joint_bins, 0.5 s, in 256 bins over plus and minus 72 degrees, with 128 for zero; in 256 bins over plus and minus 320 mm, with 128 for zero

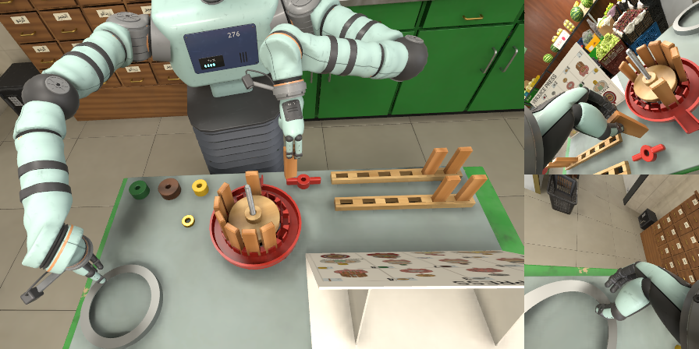R joints 105 46 -123 46 -89 106 -58, 611 -346 60, 24 17 -96, -78 -55 -29, 31, tips 13 17 105, 20 61 105, 6 61 105. L joints 82 53 -48 126 109 -133 131, 466 112 186, 0 1 -100, -100 -4 0, 8, tips 12 -29 105, 20 -50 105, 5 -49 106. Torso joints 220. Base. Camera 892 25 686, -60 2 -80, 15 98 -8

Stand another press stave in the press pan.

129 128 128 129 128 128 128 97 128 128 128 128 128 128 128 128 128 179 97 81 103 146 137 180 0 128 128 128 128 128 128 128 128 128 127 128 128 128
